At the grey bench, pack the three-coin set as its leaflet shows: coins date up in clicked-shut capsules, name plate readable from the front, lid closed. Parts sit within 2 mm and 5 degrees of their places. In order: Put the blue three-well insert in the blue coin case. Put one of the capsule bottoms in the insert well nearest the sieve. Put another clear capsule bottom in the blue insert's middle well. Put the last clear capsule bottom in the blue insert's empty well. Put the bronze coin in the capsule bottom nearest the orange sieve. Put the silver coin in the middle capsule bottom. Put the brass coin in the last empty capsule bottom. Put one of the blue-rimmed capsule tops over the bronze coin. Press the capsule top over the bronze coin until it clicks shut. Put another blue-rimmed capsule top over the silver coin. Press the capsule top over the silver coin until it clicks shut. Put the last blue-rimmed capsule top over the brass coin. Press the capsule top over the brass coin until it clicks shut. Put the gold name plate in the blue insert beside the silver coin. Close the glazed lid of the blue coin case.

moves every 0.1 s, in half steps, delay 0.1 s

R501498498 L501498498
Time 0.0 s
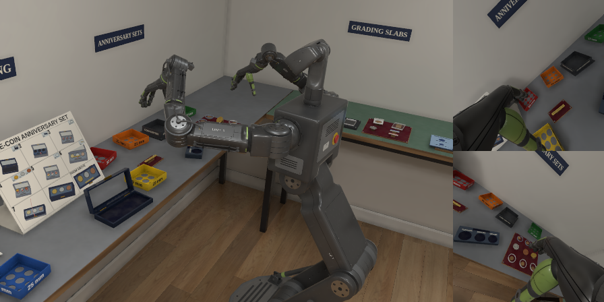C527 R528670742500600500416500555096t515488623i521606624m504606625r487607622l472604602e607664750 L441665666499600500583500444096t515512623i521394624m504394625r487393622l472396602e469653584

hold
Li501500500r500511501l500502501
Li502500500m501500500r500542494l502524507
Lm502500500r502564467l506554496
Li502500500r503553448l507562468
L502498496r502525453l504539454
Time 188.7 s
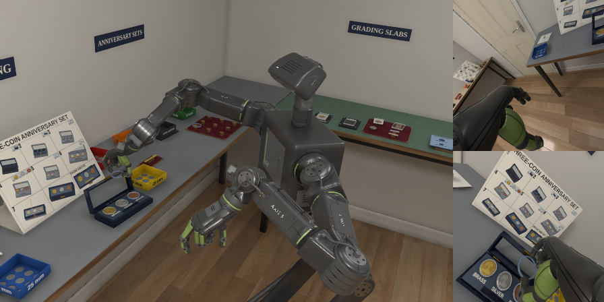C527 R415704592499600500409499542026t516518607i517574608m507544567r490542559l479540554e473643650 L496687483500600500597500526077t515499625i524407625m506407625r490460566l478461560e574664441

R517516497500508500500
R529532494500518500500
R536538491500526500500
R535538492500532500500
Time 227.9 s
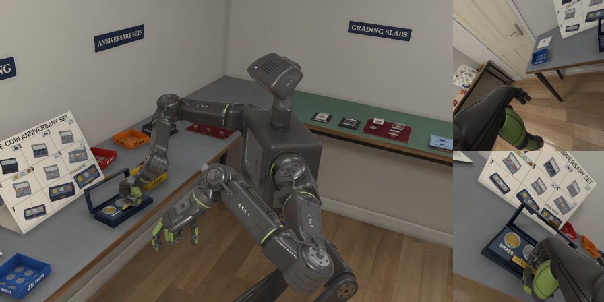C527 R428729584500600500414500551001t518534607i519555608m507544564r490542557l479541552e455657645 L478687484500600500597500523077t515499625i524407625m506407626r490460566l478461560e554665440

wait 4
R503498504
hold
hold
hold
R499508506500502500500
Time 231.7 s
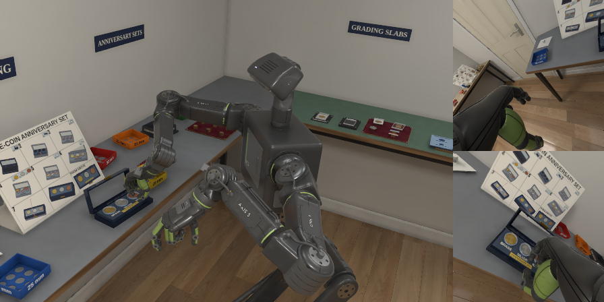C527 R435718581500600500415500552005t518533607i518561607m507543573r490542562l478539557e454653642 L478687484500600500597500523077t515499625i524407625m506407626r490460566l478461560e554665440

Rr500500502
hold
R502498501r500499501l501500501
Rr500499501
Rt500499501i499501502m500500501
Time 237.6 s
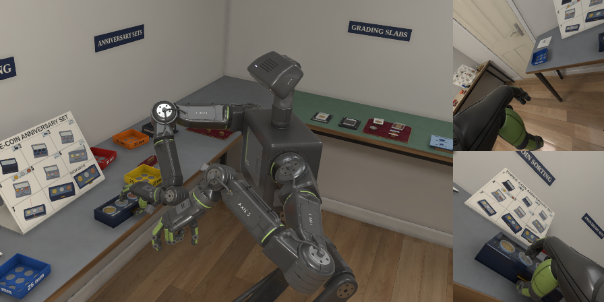C527 R428730585453584528428446543053t515513624i523581626m506580625r491540565l478539558e453653615 L478687484500600500597500523077t515499625i524407625m506407625r490460566l478461560e554664440

hold
hold
R507500499
R517498493
R529480485
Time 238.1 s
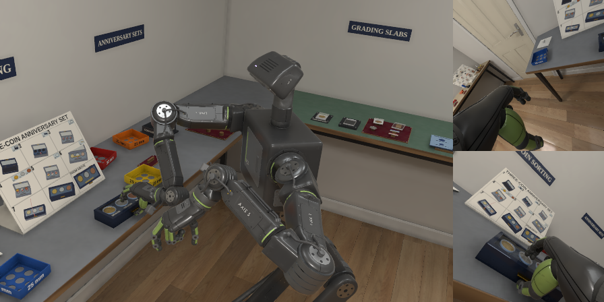C527 R428730584453584528428446543051t515514624i523579625m506580625r491540566l478539559e453654615 L478687484500600500597500523077t515499625i524407625m506407625r490460566l478461560e555664440

R539456479t500494500i500507500m500506500
R543434476t500488500i500512500m500512500e510446469
R543422476e518418458
R539412479e524408465
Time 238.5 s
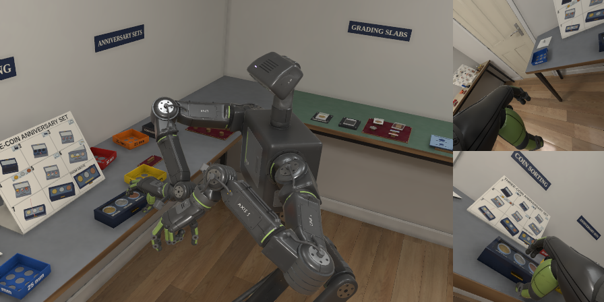C527 R436720579453584528428446543067t515506624i523588625m506588625r491540566l478539559e454649610 L478687484500600500597500523077t515499625i524407625m506407625r490460566l478461560e554665440

R533410483e526412479
R522430491e522434491
R513450495e515456496
R507472499e512470494
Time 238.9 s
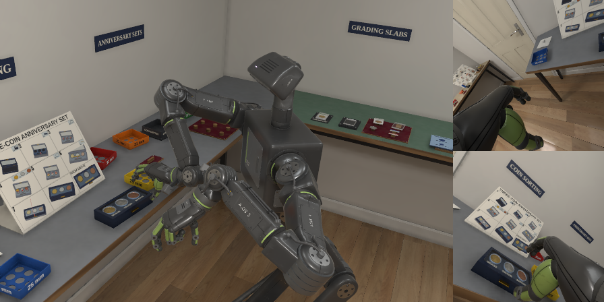C527 R442704576453584528428445543075t515502624i523591625m506592625r491540566l478539559e459631605 L478687484500600500597500523077t515499625i524407625m506407626r490460566l478461560e554665440

R502486501e510478494
R501494503e507488495
hold
hold
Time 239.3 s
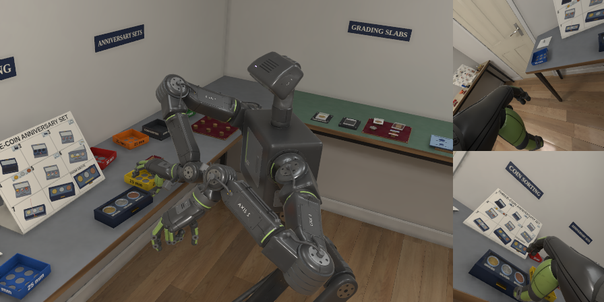C527 R442701576453584528428445543075t515502624i523591625m506592625r491540566l478539559e461626605 L478687484500600500597500523077t515499625i524407625m506407625r490460566l478461560e554665440

hold
hold
hold
hold
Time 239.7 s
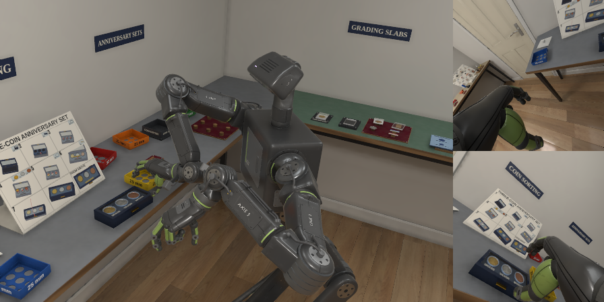C527 R442701576453584528428445543075t515502624i523591625m506592625r491540566l478539559e462626604 L478687484500600500597500523077t515499625i524407625m506407625r490460566l478461560e554665440

hold
hold
hold
hold
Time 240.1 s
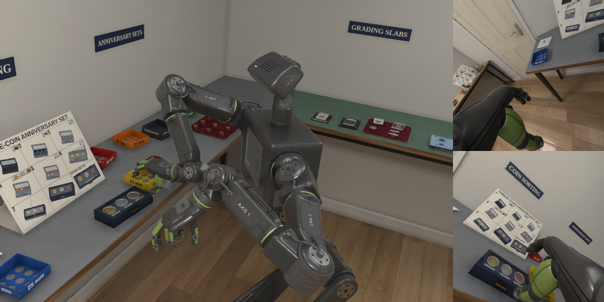C527 R442701576453584528428445543075t515502624i523591625m506592625r491540566l478539559e462626605 L478687484500600500597500523077t515499625i524407625m506407625r490460566l478461560e554665440

done
